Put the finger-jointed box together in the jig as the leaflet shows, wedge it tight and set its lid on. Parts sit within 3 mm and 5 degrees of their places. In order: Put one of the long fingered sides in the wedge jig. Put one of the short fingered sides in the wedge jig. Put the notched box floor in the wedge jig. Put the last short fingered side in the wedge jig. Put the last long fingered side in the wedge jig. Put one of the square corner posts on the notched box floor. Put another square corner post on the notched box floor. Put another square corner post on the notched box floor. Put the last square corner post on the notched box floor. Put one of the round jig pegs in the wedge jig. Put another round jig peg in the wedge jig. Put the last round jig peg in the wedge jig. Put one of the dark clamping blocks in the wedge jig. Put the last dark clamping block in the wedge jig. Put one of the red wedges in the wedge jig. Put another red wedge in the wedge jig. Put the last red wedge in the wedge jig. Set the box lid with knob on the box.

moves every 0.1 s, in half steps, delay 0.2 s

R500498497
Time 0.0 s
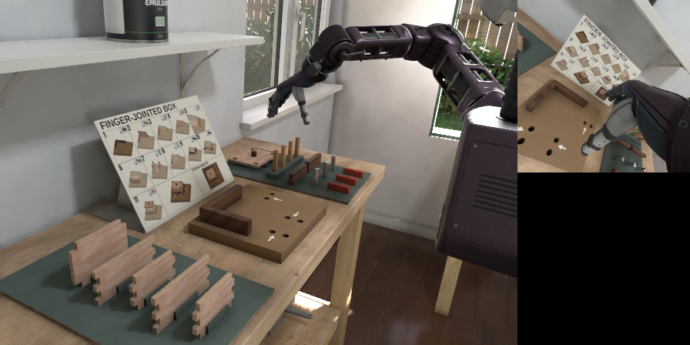C522 R521564501500600500417500556080t513490603i518589604m503590605r489590602l476588586e606520508

hold
Ri501500500r500491501l500498501
R500500497m501500500r500464495l502480506
Ri502500500m502500500r502446473l505455497
Rr502457456l506449473
Rl503468461
Rl502490471
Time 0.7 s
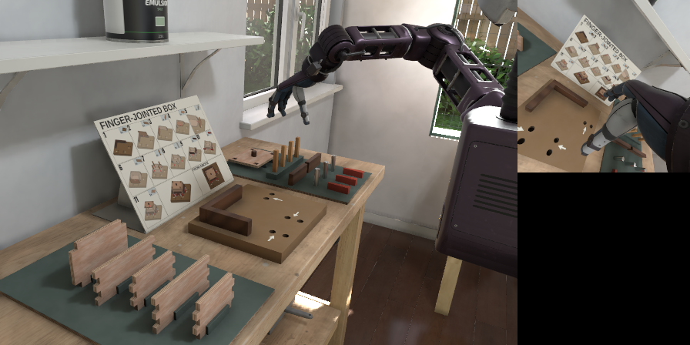C522 R521565501500600500417500556080t513490603i519589604m505590605r490542587l479554589e605520508

Rl501499488
Rr500500496l501500495
Rr500500498l500500498 B502503506
Rr500500498l500500498 B507511520
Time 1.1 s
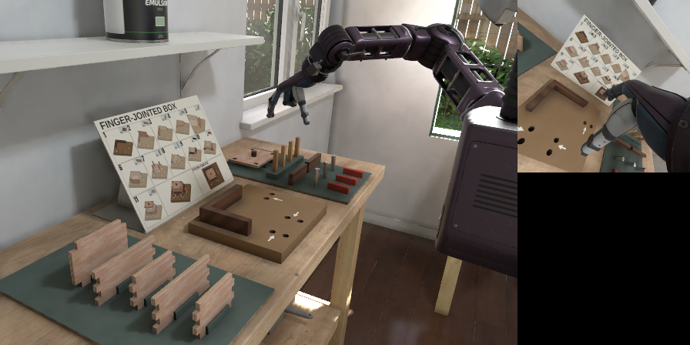C522 R521565501500600500417500556080t513489603i520589604m505590605r491533559l482532553e605520508

Rr500500499l500500499 B513520538
B518528553
B520533562
B520533561
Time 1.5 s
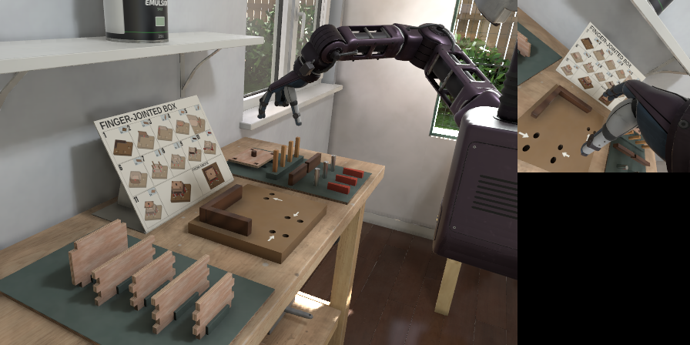C522 R508564492500600500413500550080t513489603i520589604m505590605r491533556l482532551e587520503

B517528552
B512519535
B505509516
hold
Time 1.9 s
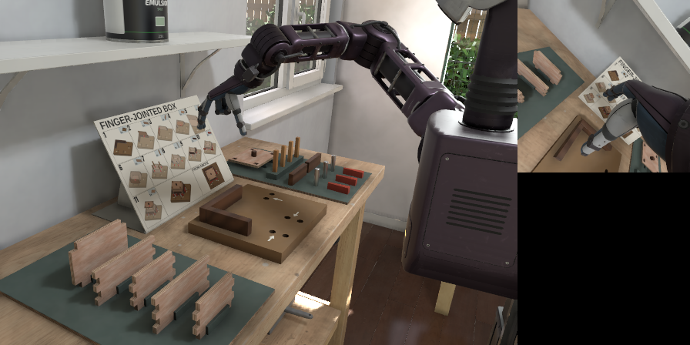C522 R479565466501600500406501535080t513489603i520589604m505590605r491533556l482533551e559520493

hold
hold
hold
hold
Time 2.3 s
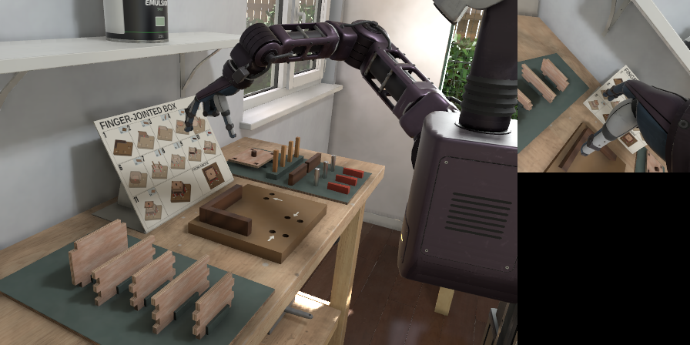C522 R479564465500600500406500534080t513489603i520589604m505590605r491533556l482533551e559520492

hold
hold
hold
hold
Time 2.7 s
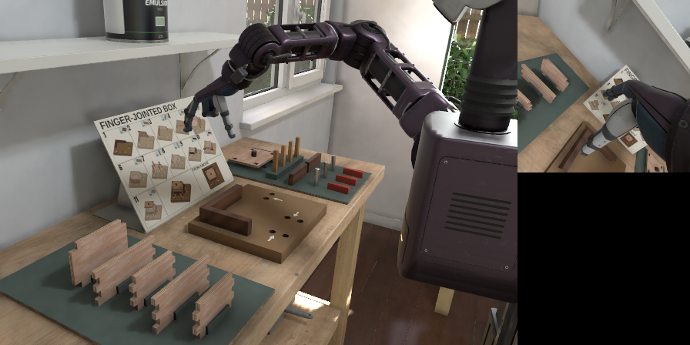C522 R478565465500600500406500534080t513489603i520589604m505590605r491533556l482533551e558520492

hold
hold
R500500494497500500500
R499502484490502501500
R498506469479506501500
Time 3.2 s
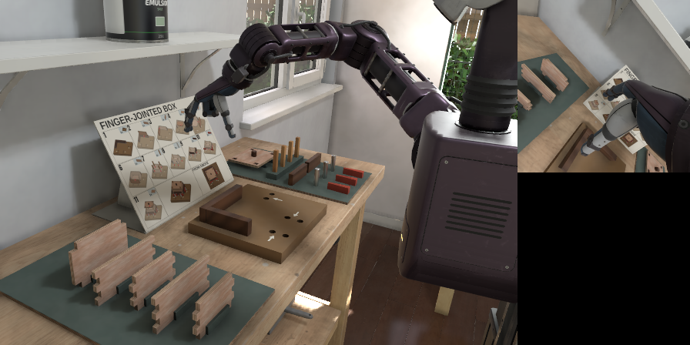C522 R478565465500600500406500534080t513489603i520589604m505590605r491533556l482533551e558520492

R495508452467512501500e493500496
R492508435456516501500e492496494
R491506419443520499500e489498494
R491504408432526496500e485504496
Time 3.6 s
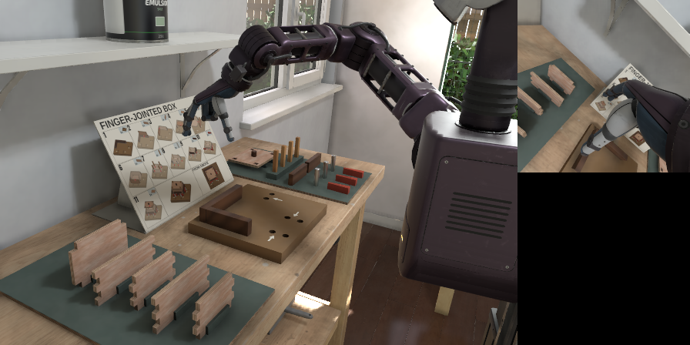C522 R477566458499599484408505538080t513489603i520589604m505590605r491533556l482533551e557520492

R492496399422534492500e483506494
R489488394413540485500e482506493
R487480389401546476500e479508493
R486470391393554467500e477508491
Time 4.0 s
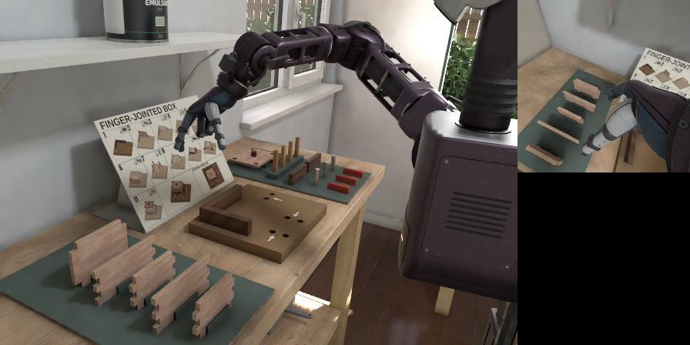C522 R475566439495581442417529548080t513489603i520589604m505590605r491533556l482533551e553521490

R482460398387560459500e477508491
R474454408381566449500e476510490
R466452425376568439500e473512490
R460456441374570427500
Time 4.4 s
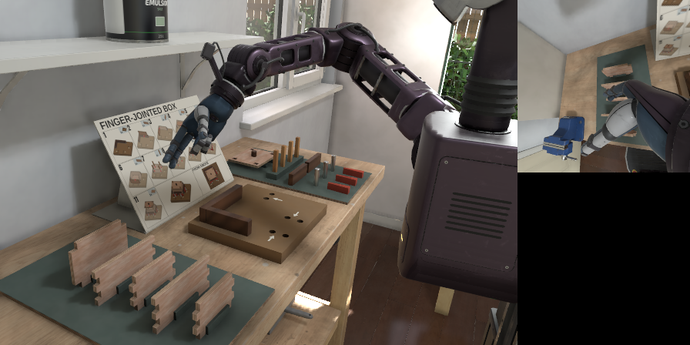C522 R472559420481535408441571539080t513489603i520589604m505590605r491533556l482533551e550522489

R452462460371572419500
R449474477370572412500
R446490494370574406500
R449508505370572403500
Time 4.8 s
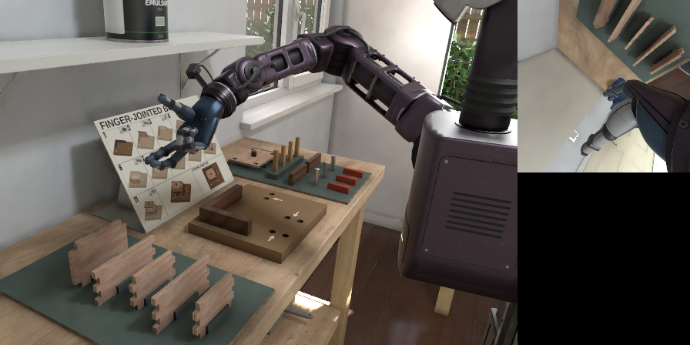C522 R461548408434475429494596471080t513489603i520589604m505590605r491533556l482533551e543524485

R453526515373572406500e472520485
R459544521375572409500e473518484
R469558522380574413500e473514481
R478568524384574418500e475516483
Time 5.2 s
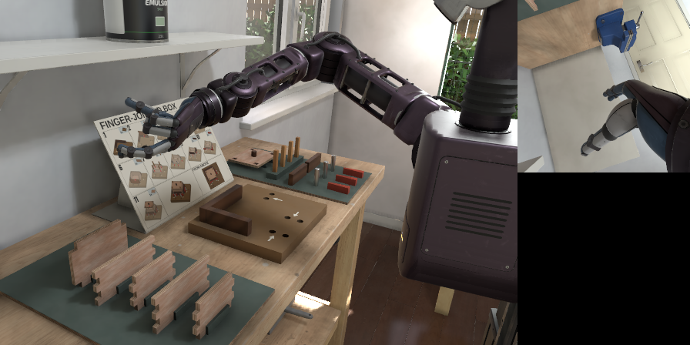C522 R450551412401494491507534406080t513489603i520589604m505590605r491533556l482533551e537528482

R491574523392574426500e476516484
R500578523402574434500e478514483
R510578519410574439500e479514484
R517574517422572445500e482512484
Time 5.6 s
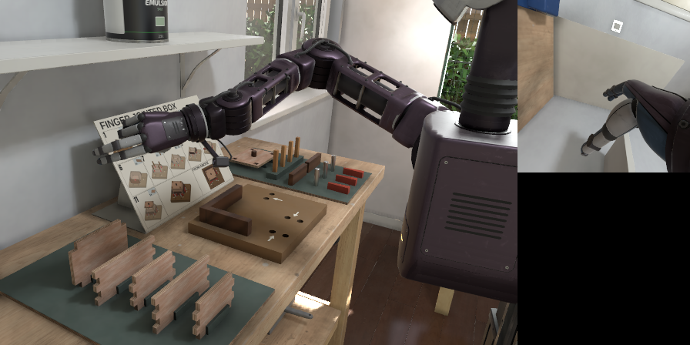C522 R446566418417552520459468415080t513489603i520589604m505590605r491533556l482533551e532531479

R522568514433568454500e483512486
R525562512443564461500e485512487
R527554510454558467500e486512488
R525544509464550474500e489508489
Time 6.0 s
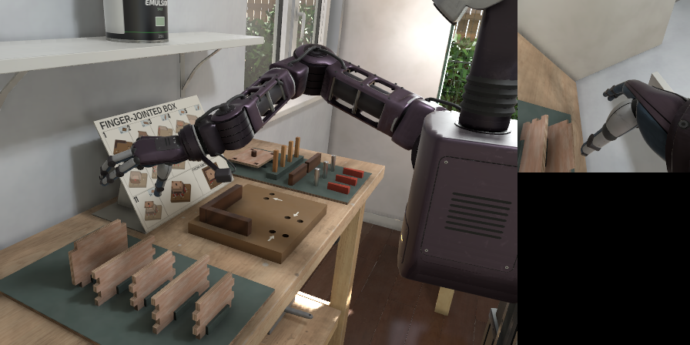C522 R450580422448584516419457460080t513489603i520589604m505590605r491533556l482533551e530533477

R523536506473542478500e492504491
R518526505482532484500e492504491
R513516502487522490500e494502494
R508508500494512494500
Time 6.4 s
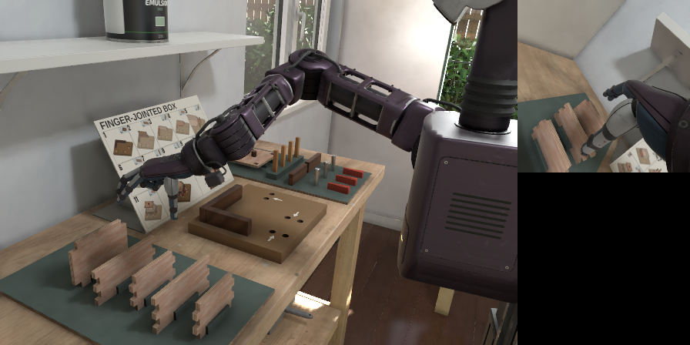C522 R456591424471595505405470505080t513489603i520589604m505590605r491533556l482533551e527535474

hold
hold
hold
hold
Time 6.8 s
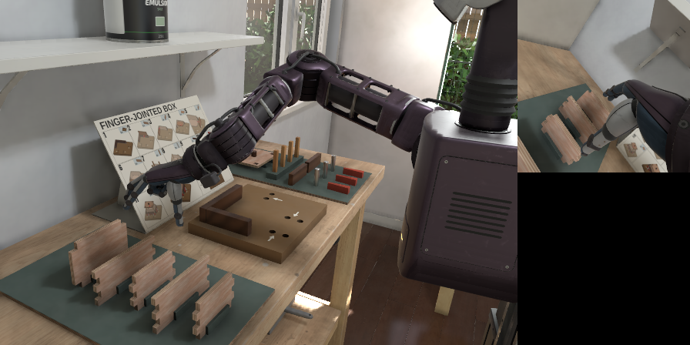C522 R457593424475597504404474513080t513489603i520589604m505590605r491533556l482533551e527535474

hold
R500498494
hold
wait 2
R497506500496504499500t500503501i500496501m500496500
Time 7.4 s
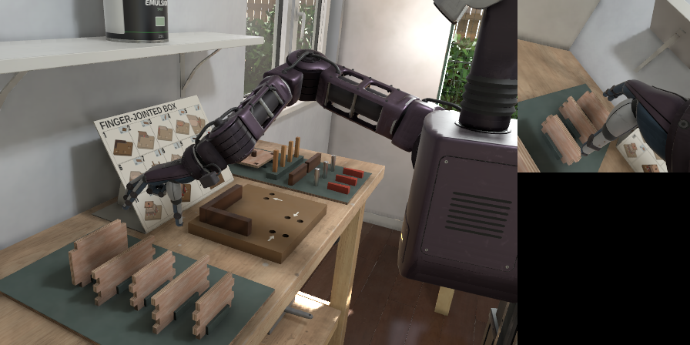C522 R457593424475597504404474513080t513489603i520589604m505590605r491533556l482533551e526535474

R487516504493508496500t500512501i500485501m500488500
R473530510489516491500m500488500
R460542514485522487500t500512500i500489500m500488500
R455548516480526486500t500511500i500489500m500488500
R453550518480526486500t500513500i500488500m500488500
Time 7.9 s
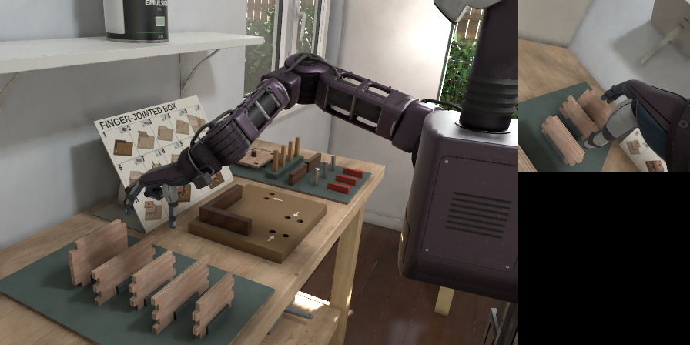C522 R454597425479598500405479521063t513500605i520575605m505578605r491533556l482533551e524539472

R454550519480526486500t500513500i500489500m500488500e478536474
R457548516482524487500t500506499i500499499m500497499r500501499l500500499
R467536512486520488500t501520495i499491498m500491497r500500498l500500498
R477522508490514493500t500503500i500498500m500497500r500500499l501500500
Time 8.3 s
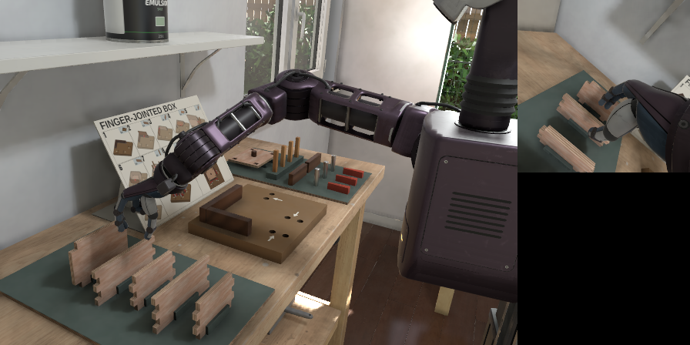C522 R445607429488599489408493540035t513515605i520562606m505564605r491533556l482533551e520547467

R489510503t501511498i499492499m500493499r500500499l500500499
R497504500t499494502i501502501m500501502r500500501l500500501
Rm500501501
hold
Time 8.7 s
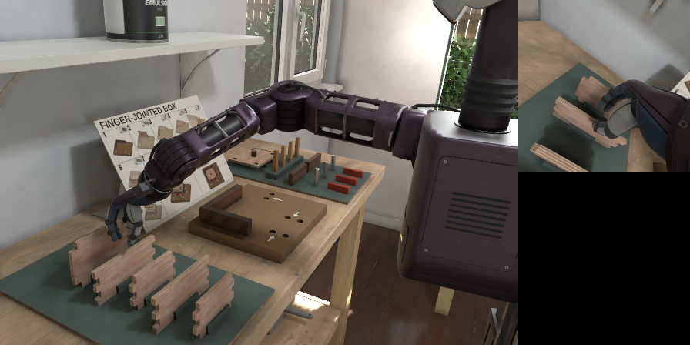C522 R440611431492598484412500547020t513525603i519557605m505558604r492533555l482533549e518550465

hold
R501508496
R503520494
R503536494
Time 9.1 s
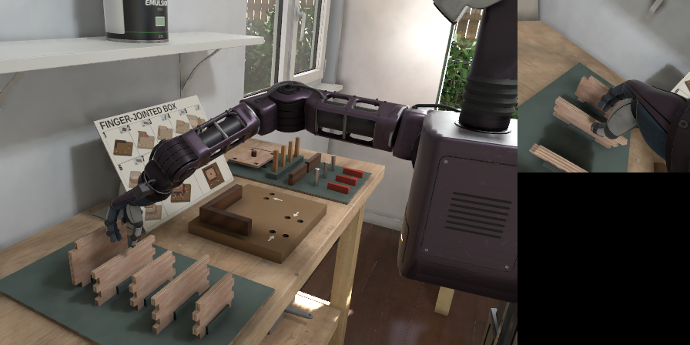C522 R441611431492598484412500547028t512519604i520560605m505560605r492533556l482533550e518550465

R501542496
R503540497
R503530497
R503518497
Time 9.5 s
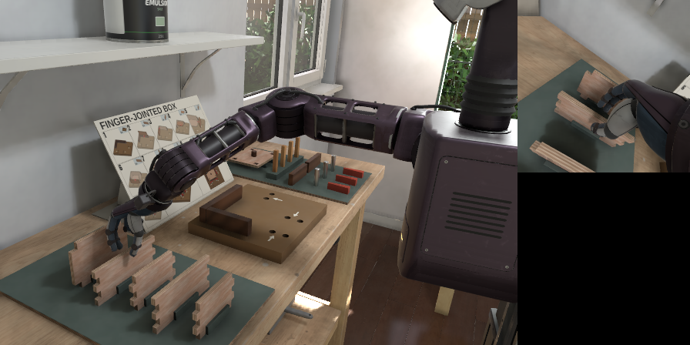C522 R441617430492598484412500547028t512519604i520560605m505560605r492533556l482533550e518554465

hold
hold
hold
Rt500505500i500494500m500495500
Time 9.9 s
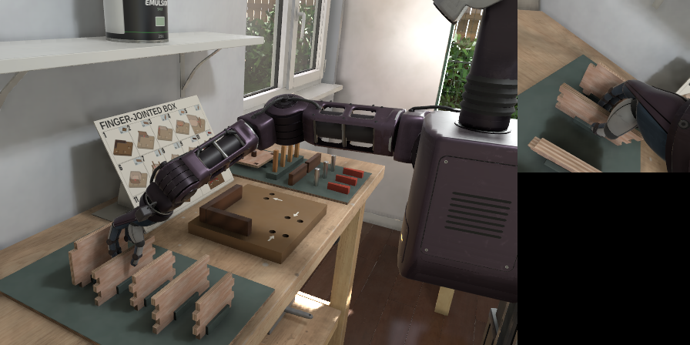C522 R441621430491598484412500547028t512519604i520560605m505560605r492533556l482533550e518557464

hold
Rt500505500i500494500m500495500
Rt500504500i500494500m500495500
Rt500504500i500494500m500495500
Rt500504500i500494500m500495500
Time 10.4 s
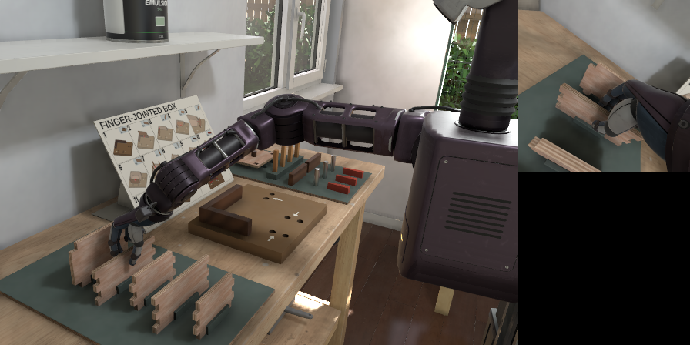C522 R441621430491598484412500547016t512525604i520553606m505554605r492533556l482533550e518557464

Rt500504500i500494500m500495500
Rt500504500i500494500m500495500
Rt500504500i499499499m500495500
Rt500502499i499496498m500498499
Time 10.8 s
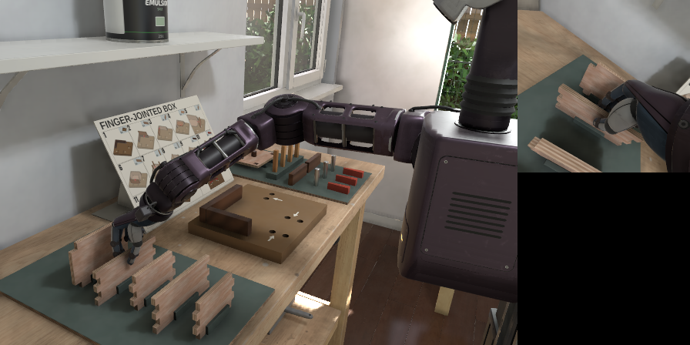C522 R441621430491598484412500547007t512528605i521548607m505548606r492533556l482533550e518557464

Rt501508497i498493497m500497497r500501499l501500499
Rt502514495i498490497m499494496r500500497l501500498
R501488496t502515495m499493497
R503468497l501500498
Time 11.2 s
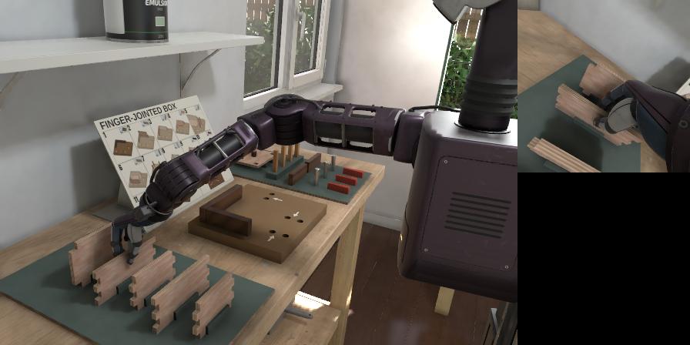C522 R441621430491598484412500547005t513529604i521547606m505547605r492534555l482533550e518557464

R503436500i497490496r500500498l501500498e507458510
R507406507m500494497r500500498e511436514
R519398526r500500498l500500498
R535414553
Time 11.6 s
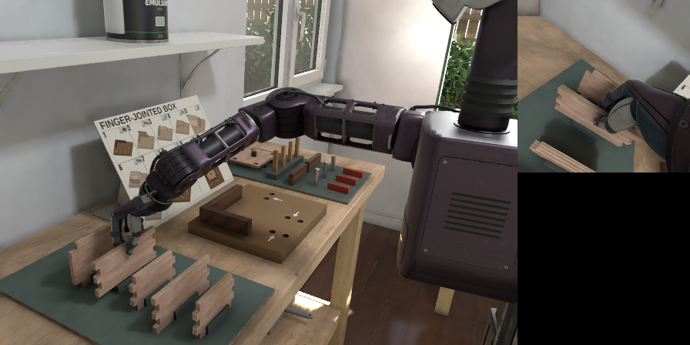C522 R441614430491598484412500547004t512530604i520546606m505547605r492533552l483533547e518553465

R551444579i499492497r500500498l500500498
R561472597
R568492604e575490583
R569498606t501515495r500501498l500501499e582492579
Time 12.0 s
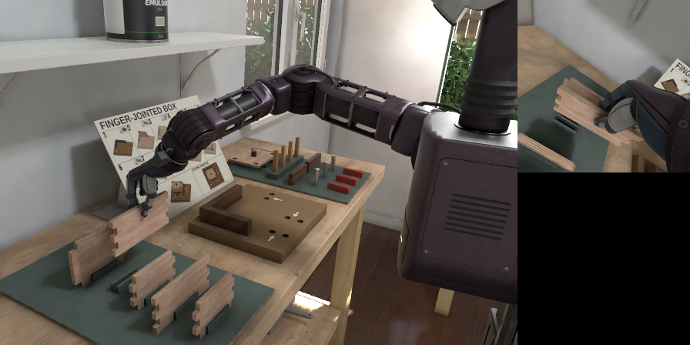C522 R450599444491598484412499547004t512529604i521546606m505547605r492533550l482533545e529542479

R569498603e587496572
R568498601e587504563
R566498603e593506558
R568500604e594510551
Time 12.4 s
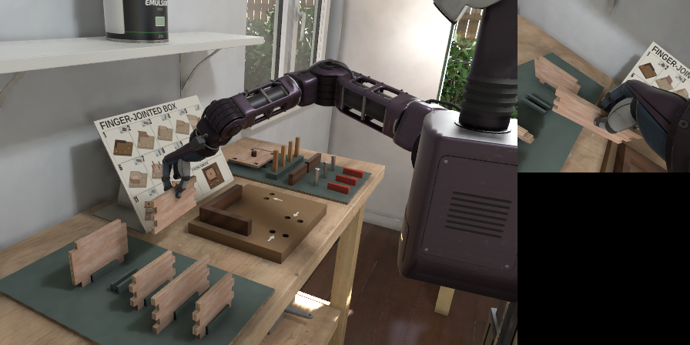C522 R461599462491598484412499547004t512530604i521546606m505547605r492534548l482534544e541541490

R568498604e597514545
R568498604e594514537
R566498603e593512530
R568498604
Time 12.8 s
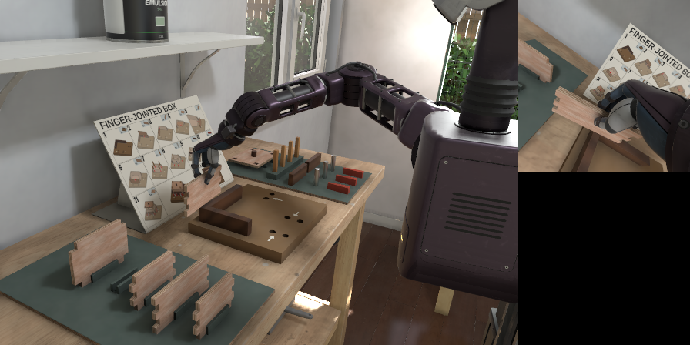C522 R476599485491598484412500547004t512530604i521546606m505547605r492534548l482534544e564544502

R565500599t503515495r500501499l500501499
R558508589
R541528566
R521552536
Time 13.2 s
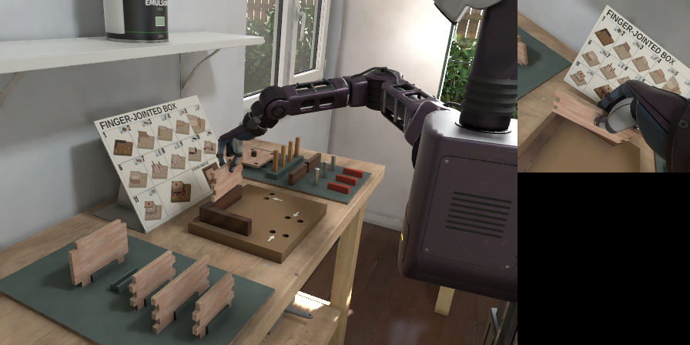C522 R487599503491598484412500547004t512530604i521546606m505547605r492534548l482534543e577546506

R503566509r499501500
R496564496
R496544493
R499520496
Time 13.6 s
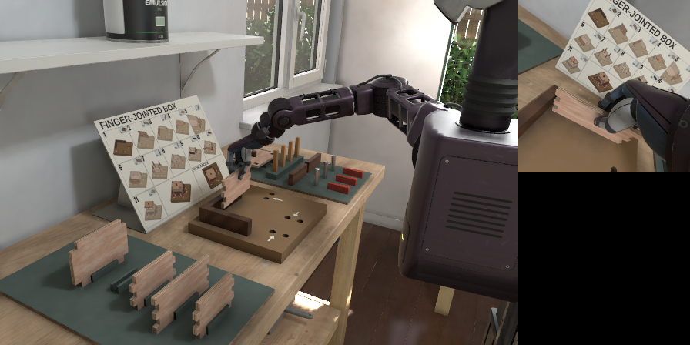C522 R490610510492598484412500547004t512530604i521546606m505547605r491535547l482535543e581551506

hold
hold
hold
R496502496500504500500e493492498
R490504493500508500500
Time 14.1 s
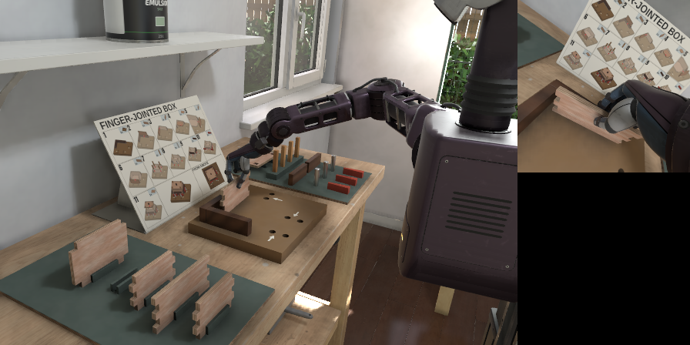C522 R490613509491598484412500547004t512530604i521546606m505547605r491536547l482535543e580552506

R485506493503512500500
R482508493503514500500
R486508494503510503500
R492506494503504506500
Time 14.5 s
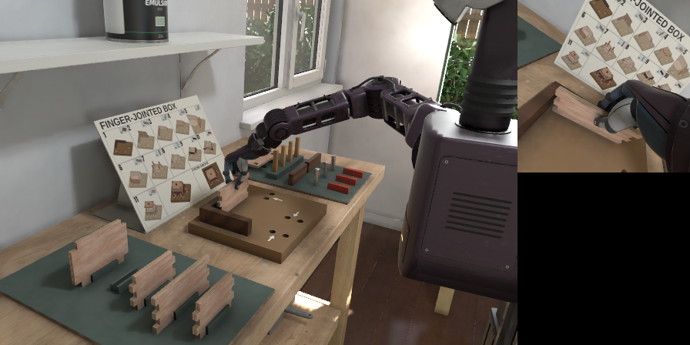C522 R488614509491598485414500551004t512530604i521546606m505547605r491536547l482535543e577551506

hold
hold
hold
hold
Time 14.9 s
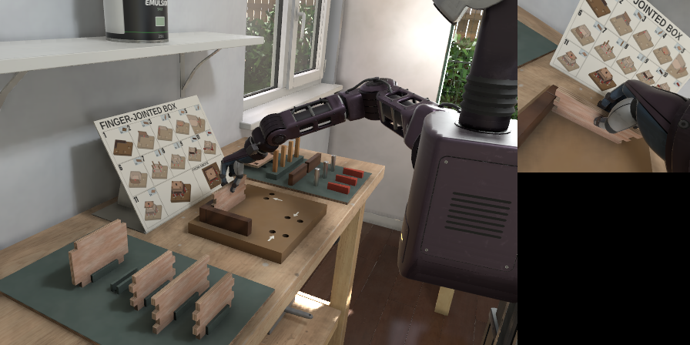C522 R486616508488598487416497555004t512530604i521546606m505547605r491536547l482535543e575552506

Rt502508498i499496499m500497499
Rt500499500i500499500m500499500
Rt500498500i500502500m500502500
Rt500496500i500504500m500504500
Rt500492500i501514500m500510500r500500501l500500501
Ri499511499r500499504l501498502
Rt501496500i499507499m500505500r500499503l500499504
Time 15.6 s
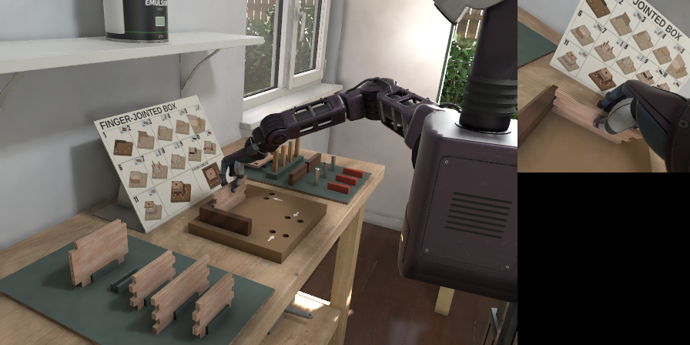C522 R486616508488598487416497555011t512526605i521549606m505550606r491536547l482535543e576552506

Rt501500500r500499505l500499503
Ri499499500r500499504
Rr500499504l500500501
R501488499r500500502l501500501
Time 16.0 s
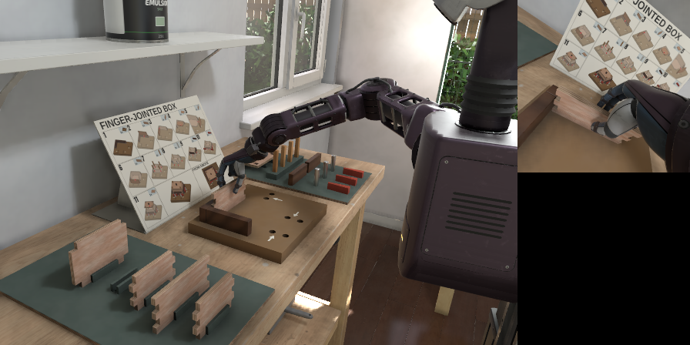C522 R486616508488598487416497555024t513521605i520558605m505557606r491534552l482533547e576552506

R501470499l501500501
R500446492r500500501l500500501
R499426482l500500501
R501430458501500499500l500500501
